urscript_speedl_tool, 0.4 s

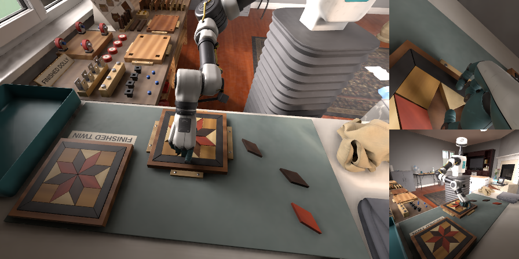R -11 508 319, 0 100 0, -11 0 -99, 23, tips 17 21 107, 17 72 108, 6 44 64, -10 42 57, -22 41 52. Base. Camera 538, 1 77 64, 100 -1 0

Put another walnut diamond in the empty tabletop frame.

speedl(in_tool([0.037, 0.005, -0.038, 0.00, 0.00, 0.04]), a=5)
rq_move(197)
set_thumb([0.000, 0.000, 0.000])
set_index([0.000, 0.000, 0.000])
set_middle([0.000, -0.001, 0.013])
set_ring([0.000, 0.000, 0.010])
set_little([0.001, -0.003, 0.005])
set_base([0.000, 0.000, 0.000])
